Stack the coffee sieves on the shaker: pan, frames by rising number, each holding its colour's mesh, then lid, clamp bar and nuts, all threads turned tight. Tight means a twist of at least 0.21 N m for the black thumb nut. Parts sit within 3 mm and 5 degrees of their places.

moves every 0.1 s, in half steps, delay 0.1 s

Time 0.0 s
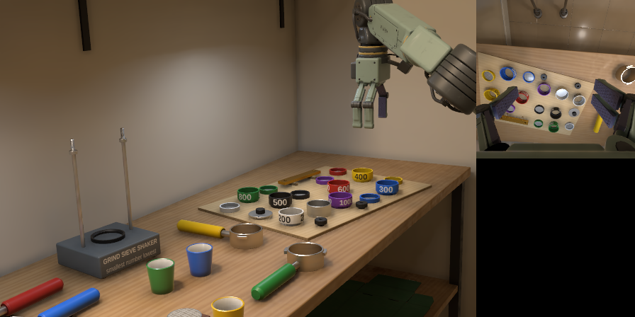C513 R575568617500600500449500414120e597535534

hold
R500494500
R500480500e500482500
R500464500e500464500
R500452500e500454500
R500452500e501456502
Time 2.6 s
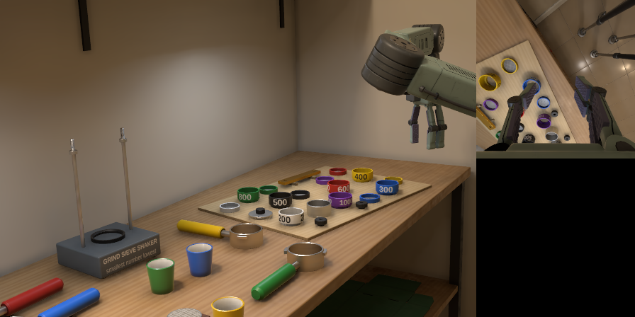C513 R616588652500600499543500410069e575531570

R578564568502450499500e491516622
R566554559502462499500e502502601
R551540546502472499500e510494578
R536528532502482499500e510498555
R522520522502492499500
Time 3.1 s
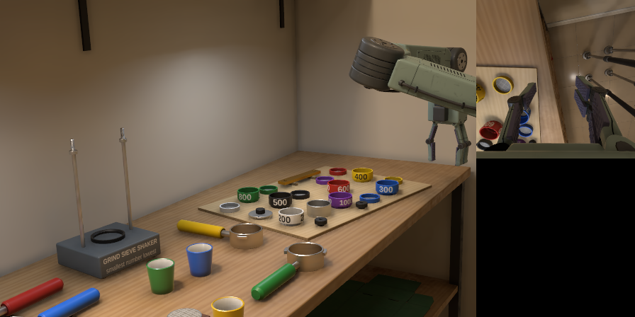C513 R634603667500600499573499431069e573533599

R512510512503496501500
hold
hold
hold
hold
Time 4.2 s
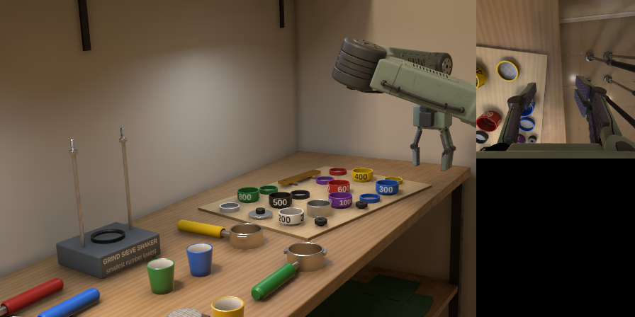C513 R618604664499600500578501437069e560533595

B549540540
B551542541
B549541540
B545537537
B539531532
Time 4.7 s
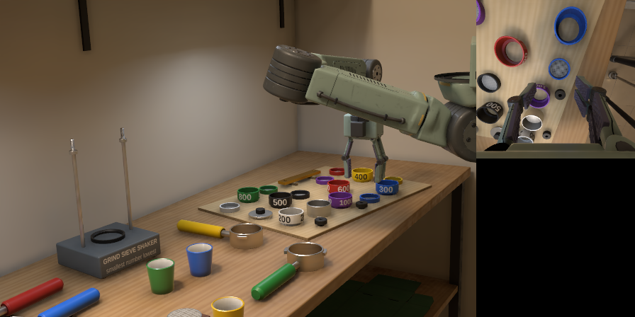C513 R570605643500600500586500449069e523533566

B532526527
B523519519
B514511512
hold
hold
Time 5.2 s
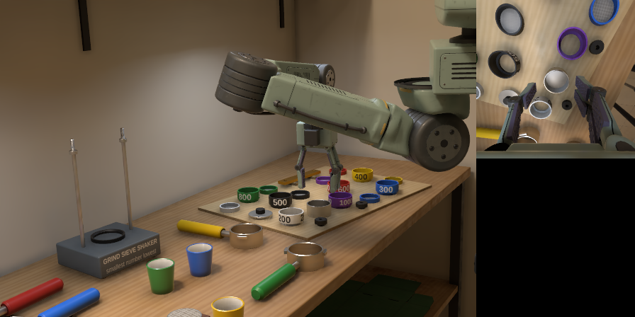C513 R544604627500600501590500457069e504533547

hold
hold
hold
hold
hold
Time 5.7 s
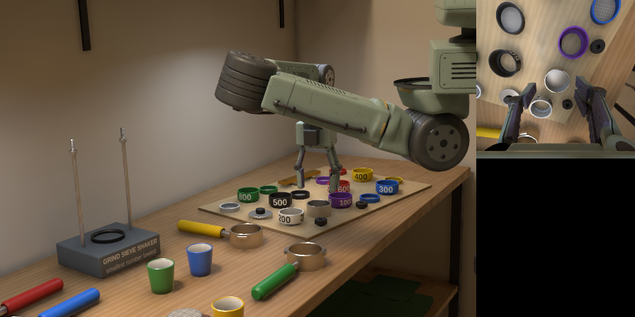C513 R545604628500600500590500457069e504533547

R502510496
R503520493
R501532495
R499536498500502500500
R500536500
R500532500
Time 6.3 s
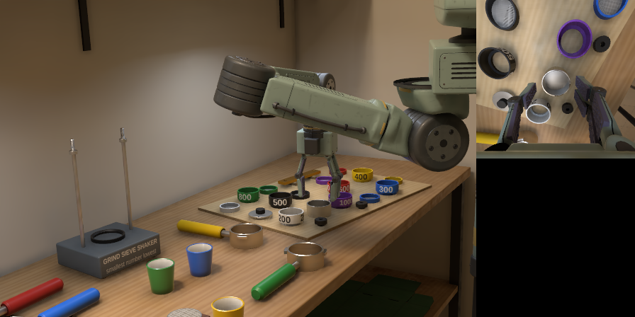C513 R545610627500600500590500457069e503535547

R500524500
R500514500
hold
R500500500500500500480
R500500500500498500500
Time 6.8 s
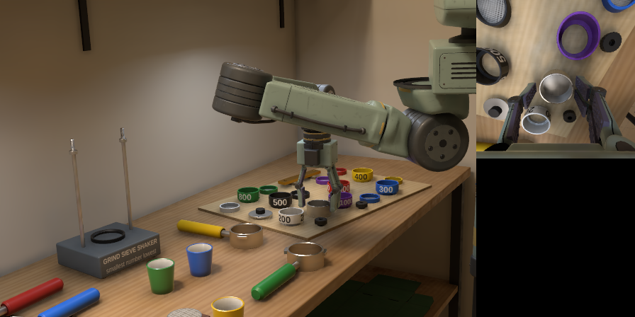C513 R545616627500600500590500456069e502538549

hold
R500500500
hold
hold
R499484498500500500491
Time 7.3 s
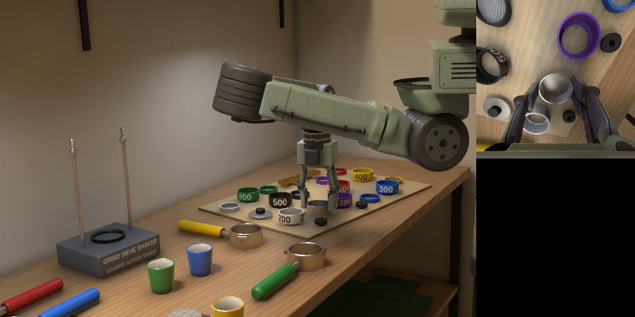C513 R545616627500600500590500457057e502538549

R497466495
R487452475500496500500
R476450449500490500500
R463458419500480500500
R453468398500472500500
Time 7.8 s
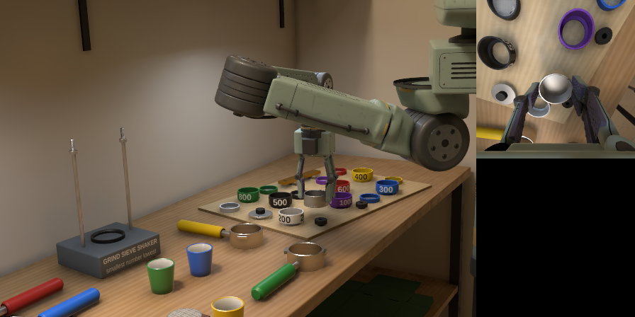C513 R542607621500600501592501460057e505534540

R445480386500466500500
R443486385497464499500
R438488385497460499500
R431490390497456499500
R423492399498454501500
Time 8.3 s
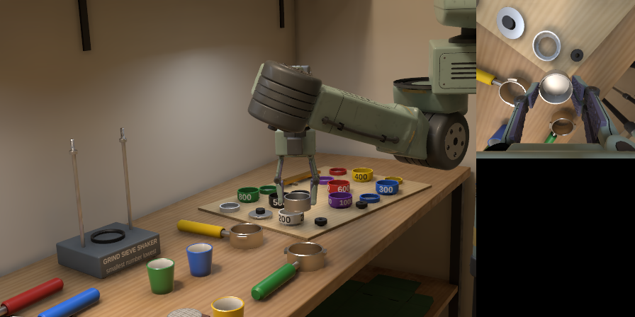C513 R528601593500600501599500490057e521535502

R412492404498452501500
R404492413498452501500
R395494426498454501500
R386498438498454501500
R380498448498454501500
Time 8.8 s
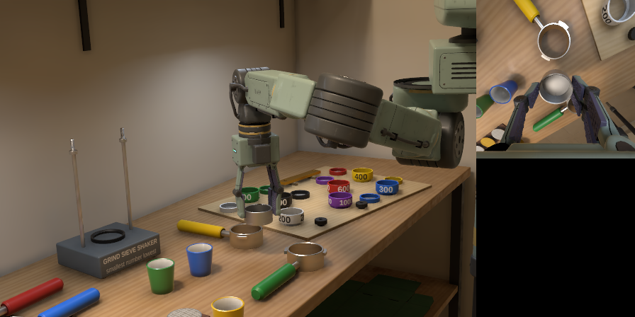C513 R505599569500600500595500532057e538538484

R372500462498456501500
R372502477499458503500
R370504489499462503500
R368504498499466503500
R373506511499474503500
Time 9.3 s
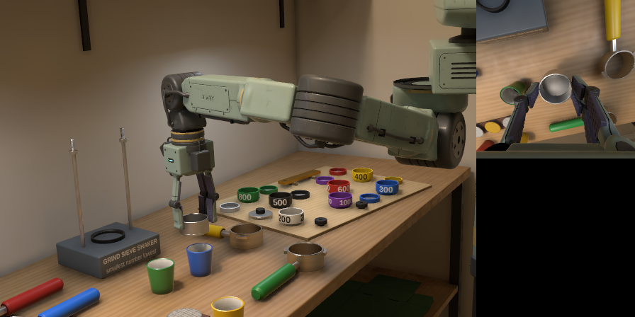C513 R472599559501600500575500566057e530538490

R381506520499480503500
R399504526499488503500
R417502529
R431502532
R442502535
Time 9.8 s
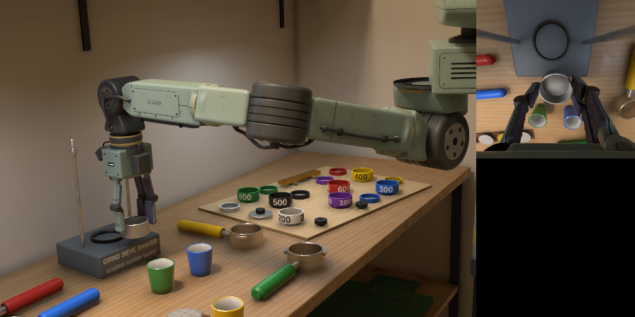C513 R444600563501600500564499577057e515541507

R450502537
R456502536
R466502532
R475500524
R487500513
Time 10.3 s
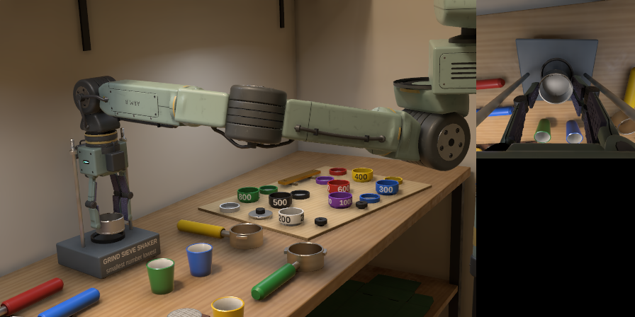C513 R432600571500600500564500577057e507544521

hold
hold
hold
R501506502
R501512502
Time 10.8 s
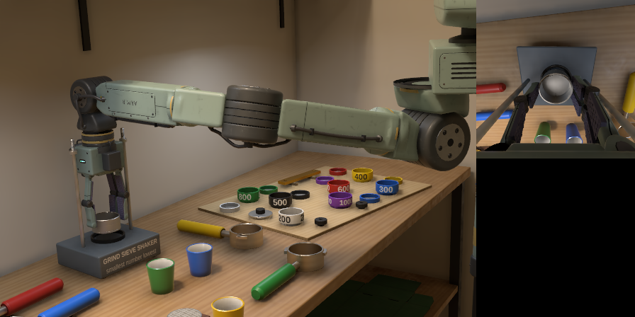C513 R430600573500600500564500576057e506544524

R501518502
R500520500
R500516500
R500510500
R500504500
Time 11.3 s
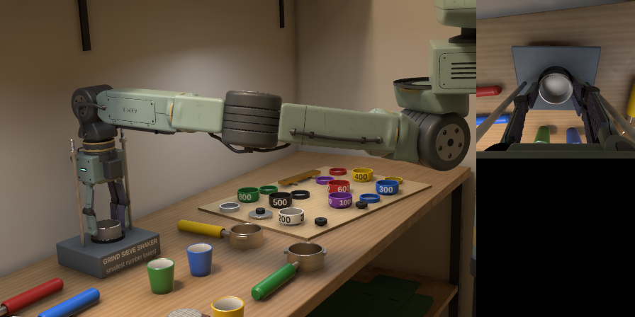C513 R430605573500600500565500576057e506546523

hold
hold
R500500500500500500510
R500500500500498500507
hold
hold
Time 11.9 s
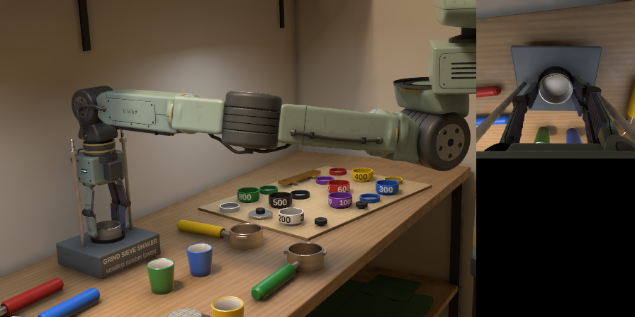C513 R430605573500600500564500577063e506546523

hold
hold
hold
hold
R507488496
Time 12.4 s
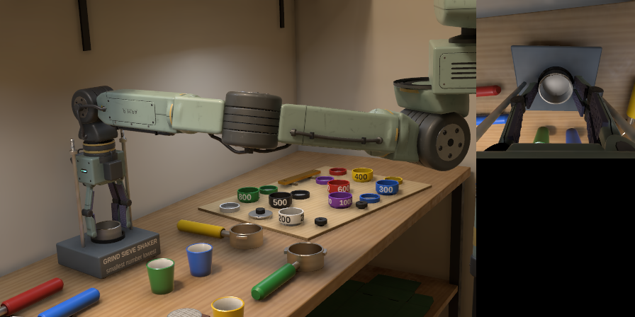C513 R430605573500600500564500577064e506546523

R514480489
R524482478
R534492470
R540498466
R544498464
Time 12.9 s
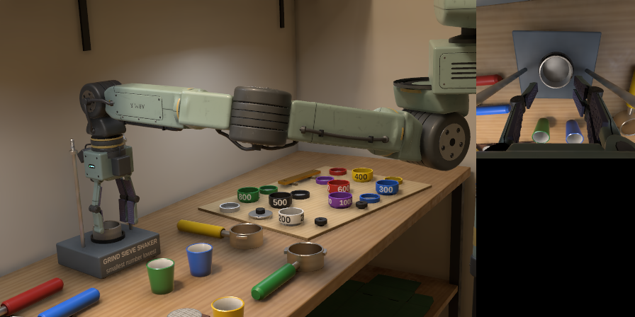C513 R436602568499600500564501577064e509544517

R552498459
R559498462
R579496480e542494442
R595492506499500498497
R601488540
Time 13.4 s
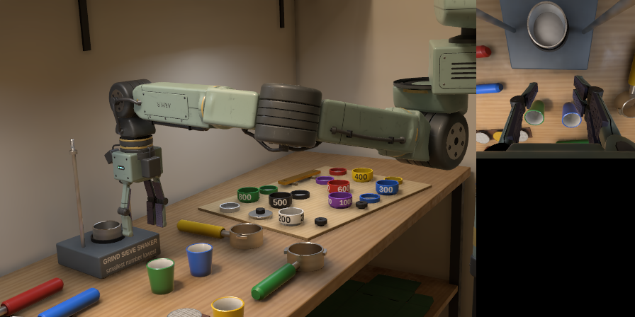C513 R453601561499600500564501577064e519541501

R601486568
R590490588
R581496603
R565502612
R556508620502502499500
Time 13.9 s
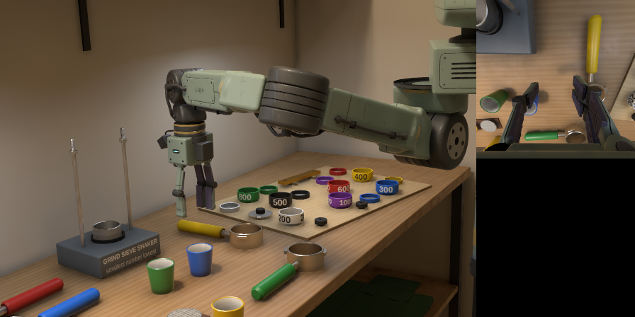C513 R477599581499600499564501577061e521536501

R546512624
R540516625
R530518624
R526522624
R521522620
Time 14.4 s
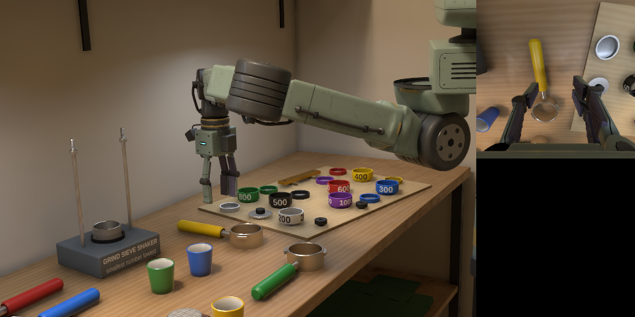C513 R487603614499600499564501576061e509534524

R517522614
R513518599
R510514578
R507510554
R504508535
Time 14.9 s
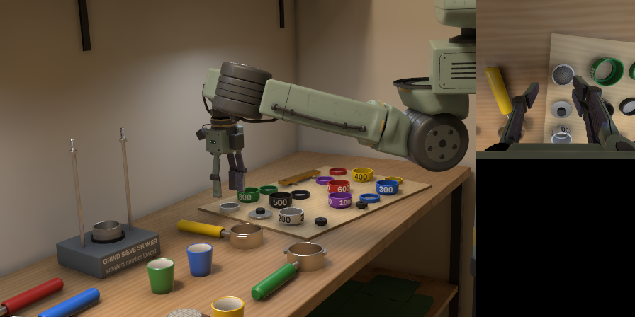C513 R491608640500600499564501576061e502538550

R501504518
hold
hold
hold
R499512498
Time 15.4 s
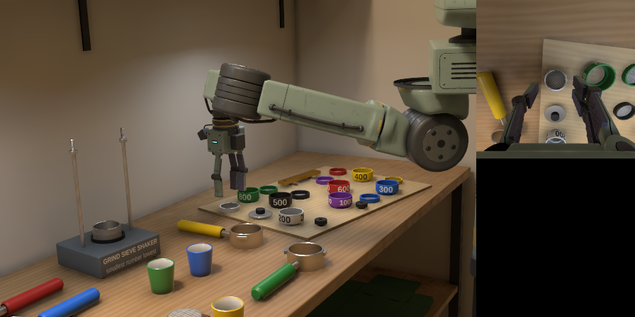C513 R492609643499600500564501576061e502539554

R499524498500502500500
R500534500
R500536500
R500530500
R500520500
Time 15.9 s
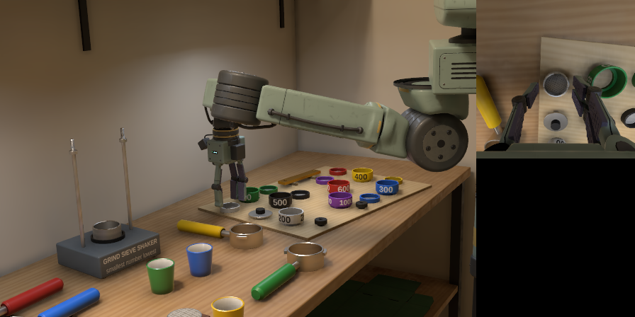C513 R492616643499600500565501576061e501541554

R502510499
R502504499500500500481
R500500500
R498500501500498500500
hold
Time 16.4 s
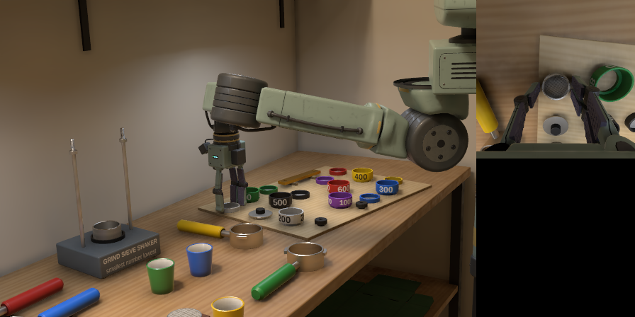C513 R492618643499600500565501576053e501543554

R500500500
hold
hold
R502484499500500500490
R508466493
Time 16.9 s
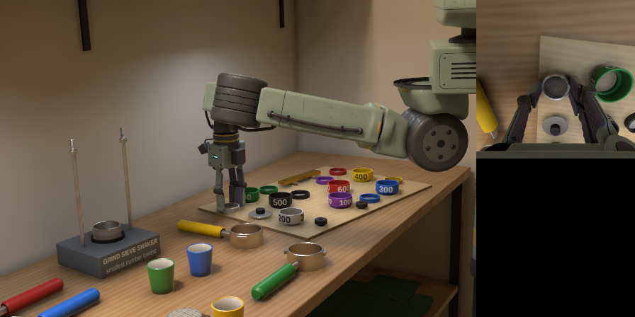C513 R492617643499600500564501576049e501543554

R528456476
R551456457
R575464439
R590474425e511494426
R596484419e508516423
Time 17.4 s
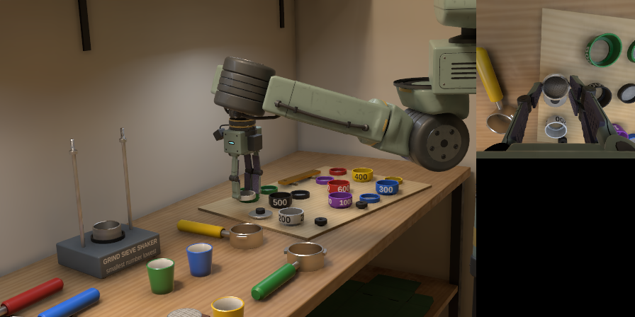C513 R504607633498600500564501576049e503535545

R590494425e510510431
R577502435e513500443
R564506447
R544508464
R528506476
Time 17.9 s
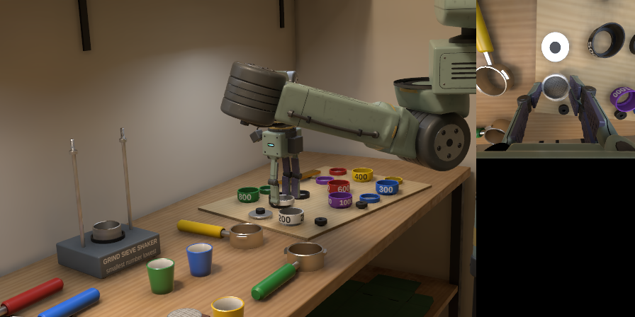C513 R525606616499600500564501576049e507536528

R514504489
hold
R500500500
hold
R500500500
R500506500
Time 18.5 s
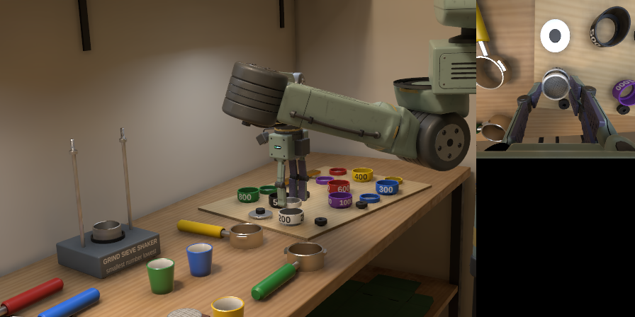C513 R527607614499600500564501576049e508536526

R500514500
R500518500
R501518502
R501516502
R500510500
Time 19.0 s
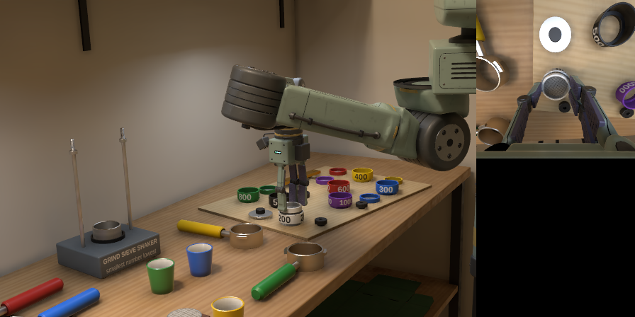C513 R527610614499600500564501576049e507537527

R499504498
hold
R500500500
hold
R500500500500500500520
hold
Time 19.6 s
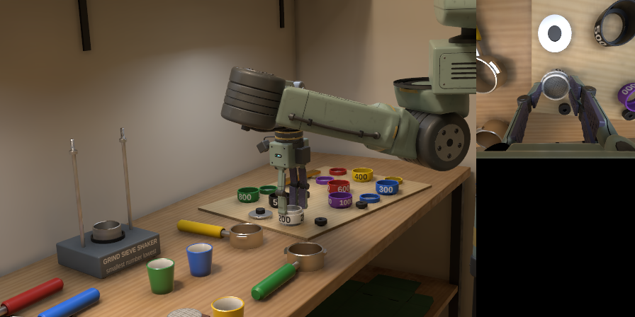C513 R527612614499600500564501576049e507538527

hold
hold
hold
hold
R500510500
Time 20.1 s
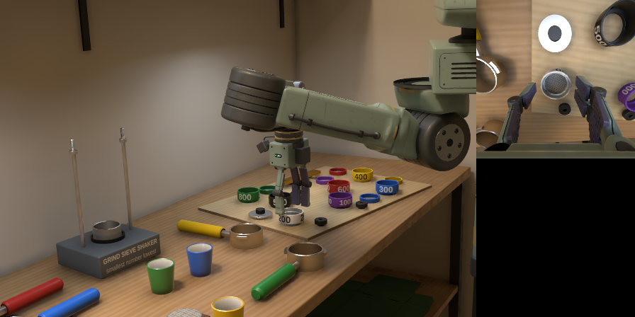C513 R527612614499600500564501576069e507538527

R500518500
R500520500
R500514500
R500508500
R500504500500500500480
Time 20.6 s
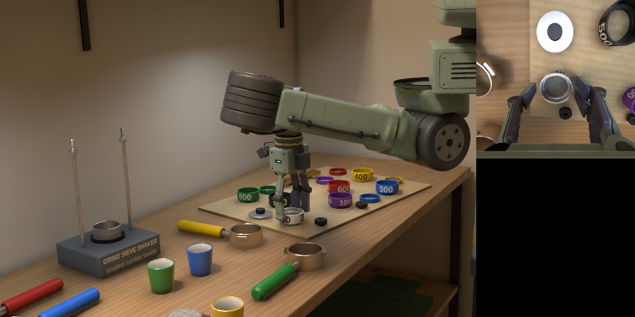C513 R527615613499600500565501576069e506539527

hold
hold
hold
hold
hold
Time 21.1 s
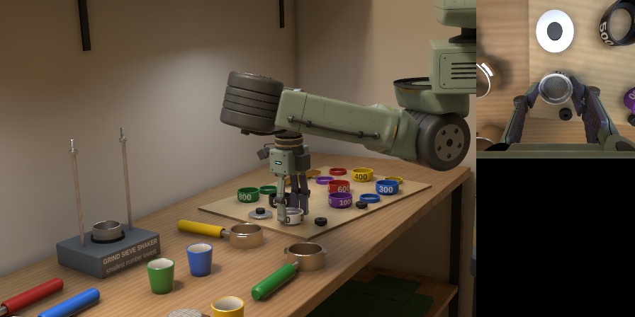C513 R527616613499600500565501576057e506539527

R500484500500498500491
R499466498
R493448485500500500500
R486438469
R472446438
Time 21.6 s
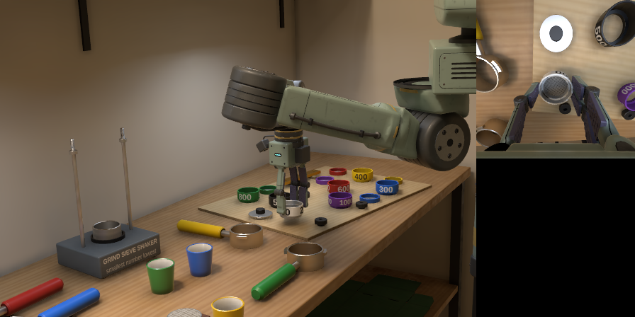C513 R527610612499600500564501577056e508537525

R461462412
R452476393
R448482386e569526389
R442484388
R435484392
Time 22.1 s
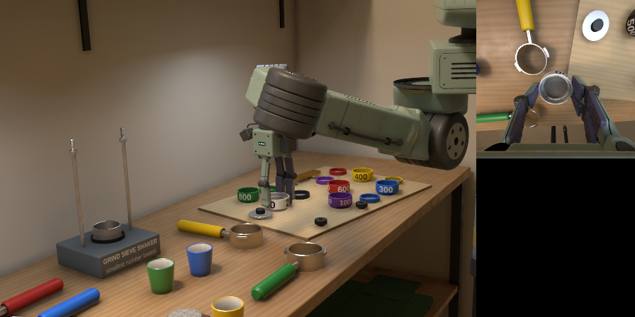C513 R517600590500600500564500577056e522538499

R426486400
R414486407
R404488425
R392490441
R380494460
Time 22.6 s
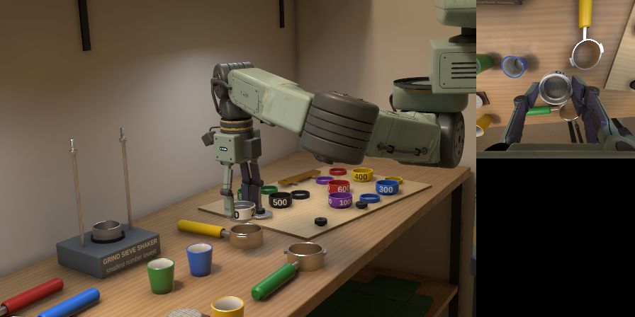C513 R496596565500600501564500577056e536544484

R374496477
R371498496
R371500510
R378502522
R391502528
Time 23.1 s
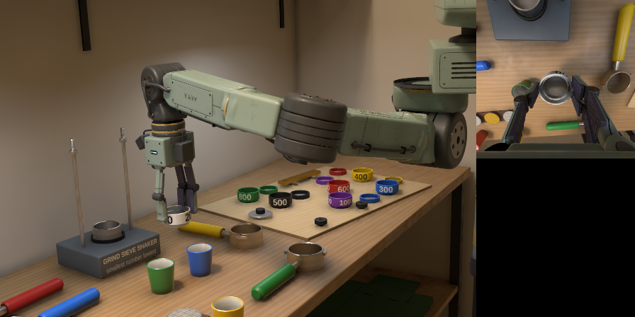C513 R464594559501600500564499577056e525545493

R405502529
R420502530
R432500531
R444500531
R452500533
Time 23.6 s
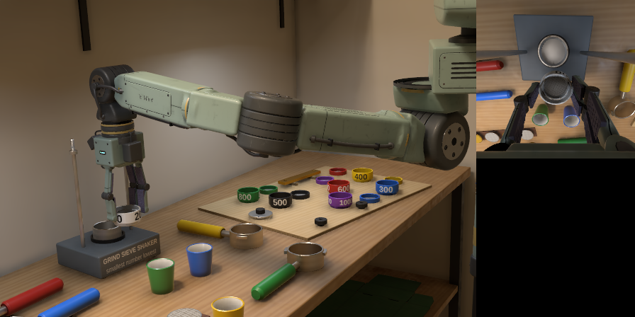C513 R441595566501600500564500577056e511546511

R458502535
R466500530
R476500522
R487500513
hold
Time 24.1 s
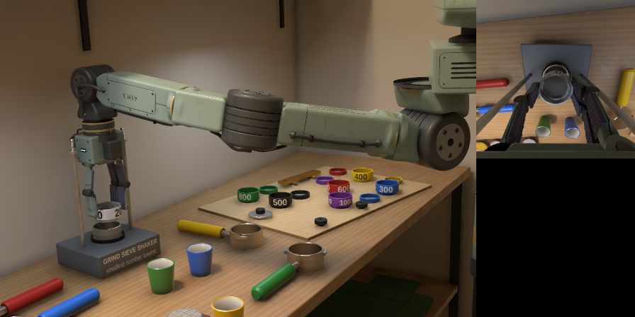C513 R431595573500600500564500577056e506546523

hold
hold
R500506500
R500514500
R500518500
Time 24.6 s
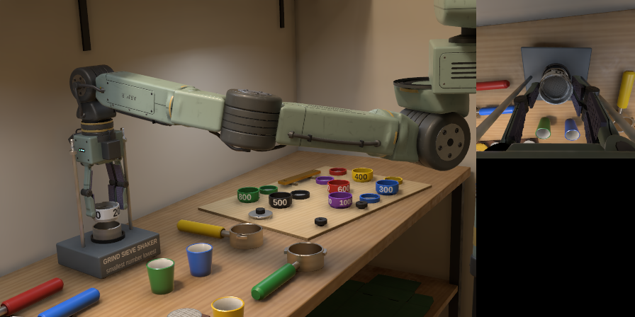C513 R430595573499600500564501577056e505546524

R500520500
R500516500
R500510500
R501504502
hold
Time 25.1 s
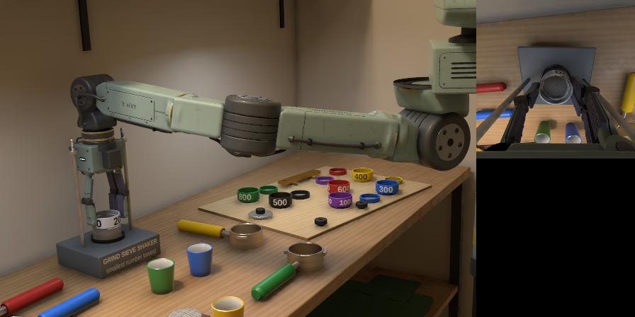C513 R430600573499600500564501577056e505548523

R500500500
hold
R500500500500500500510
R500500500500500500507
hold
hold
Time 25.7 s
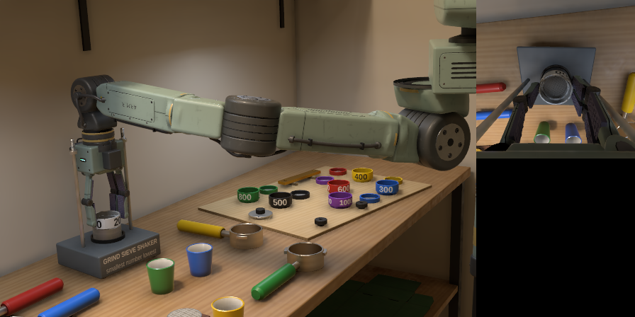C513 R430600573499600500564501577061e505548523

hold
hold
R509492492
R519486484
R528488476
R536496471
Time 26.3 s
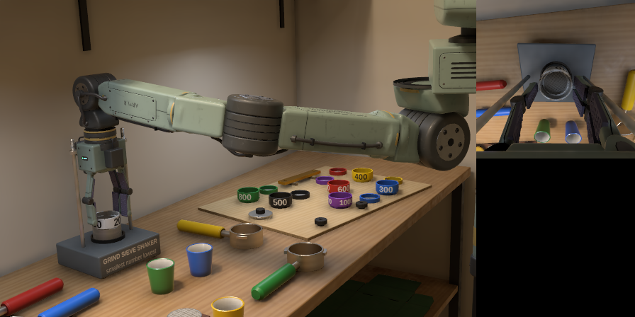C513 R432598572499600500564501577064e506548521

R542500465e527504444
R547500465e526506447
R559502467
R572502473
R593504484
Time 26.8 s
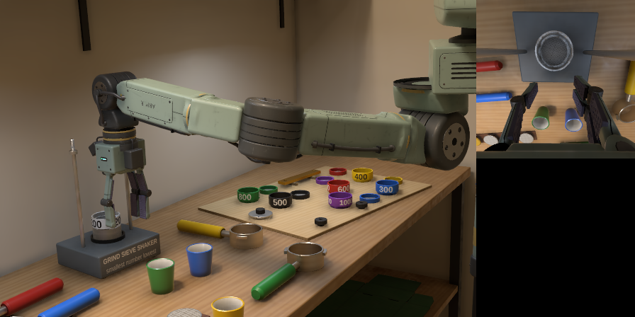C513 R444598563499600500564501577064e514548506

R609504500
R618506518
R626508531
R623510545
R619510554
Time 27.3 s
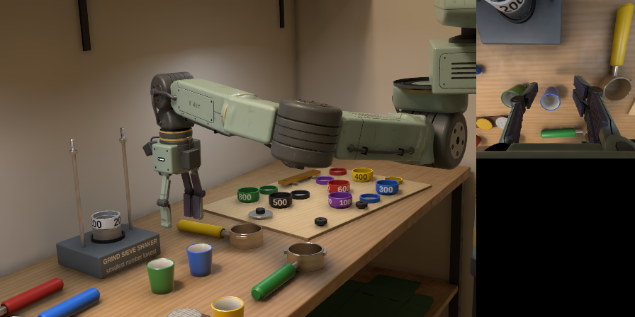C513 R472599565498600500564502577064e526546492

R615510564
R612508570
R609508572
R608508575e465490542
R604508580
